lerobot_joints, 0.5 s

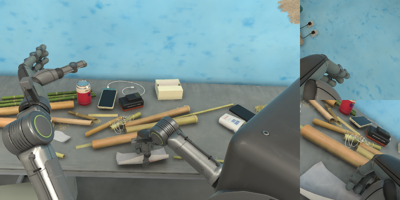R joints 11 -4 93 -19 -70 35, 620 -240 818, 2 8 -100, 87 -49 -2, 55, tips 18 21 148, 25 91 149, 5 95 148, -15 91 145, -33 94 130. L joints 26 -5 109 43 -46 63, 702 3 1292, 24 -96 15, -97 -24 0, 114, tips 18 13 147, 25 -124 148, 5 -124 149, -15 -125 145, -33 -123 122. Torso joints 893. Camera 75 338 1641, 55 -61 -57, -71 -70 5
{"right_j1.pos": 10.5, "right_j2.pos": -3.6, "right_j3.pos": 92.5, "right_j4.pos": -19.2, "right_j5.pos": -69.8, "right_j6.pos": 35.1, "right_grip.pos": 48, "right_thumb_x.pos": 18.1, "right_thumb_y.pos": 20.6, "right_thumb_z.pos": 148.0, "right_index_x.pos": 25.1, "right_index_y.pos": 90.7, "right_index_z.pos": 149.2, "right_middle_x.pos": 5.2, "right_middle_y.pos": 95.3, "right_middle_z.pos": 148.1, "right_ring_x.pos": -15.0, "right_ring_y.pos": 90.9, "right_ring_z.pos": 144.9, "right_little_x.pos": -32.9, "right_little_y.pos": 93.6, "right_little_z.pos": 130.1, "left_j1.pos": 26.0, "left_j2.pos": -4.8, "left_j3.pos": 109.3, "left_j4.pos": 42.6, "left_j5.pos": -46.3, "left_j6.pos": 63.4, "left_grip.pos": 100, "left_thumb_x.pos": 17.9, "left_thumb_y.pos": 12.6, "left_thumb_z.pos": 147.0, "left_index_x.pos": 25.1, "left_index_y.pos": -124.1, "left_index_z.pos": 148.4, "left_middle_x.pos": 4.7, "left_middle_y.pos": -124.5, "left_middle_z.pos": 149.1, "left_ring_x.pos": -14.9, "left_ring_y.pos": -125.3, "left_ring_z.pos": 144.7, "left_little_x.pos": -33.4, "left_little_y.pos": -123.0, "left_little_z.pos": 122.4, "t1.pos": 892.9}

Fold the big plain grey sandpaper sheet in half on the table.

{"right_j1.pos": 13.0, "right_j2.pos": -1.2, "right_j3.pos": 90.2, "right_j4.pos": -14.2, "right_j5.pos": -74.0, "right_j6.pos": 35.5, "right_grip.pos": 28, "right_thumb_x.pos": 18.2, "right_thumb_y.pos": 26.6, "right_thumb_z.pos": 148.1, "right_index_x.pos": 25.1, "right_index_y.pos": 84.5, "right_index_z.pos": 149.1, "right_middle_x.pos": 5.0, "right_middle_y.pos": 86.0, "right_middle_z.pos": 149.0, "right_ring_x.pos": -15.0, "right_ring_y.pos": 85.0, "right_ring_z.pos": 144.9, "right_little_x.pos": -32.9, "right_little_y.pos": 87.7, "right_little_z.pos": 130.1, "left_j1.pos": 26.1, "left_j2.pos": -4.8, "left_j3.pos": 109.2, "left_j4.pos": 42.6, "left_j5.pos": -46.3, "left_j6.pos": 63.4, "left_grip.pos": 100, "left_thumb_x.pos": 17.9, "left_thumb_y.pos": 12.6, "left_thumb_z.pos": 147.0, "left_index_x.pos": 25.1, "left_index_y.pos": -124.1, "left_index_z.pos": 148.4, "left_middle_x.pos": 4.7, "left_middle_y.pos": -124.5, "left_middle_z.pos": 149.1, "left_ring_x.pos": -14.9, "left_ring_y.pos": -125.3, "left_ring_z.pos": 144.7, "left_little_x.pos": -33.4, "left_little_y.pos": -123.0, "left_little_z.pos": 122.4, "t1.pos": 892.5}
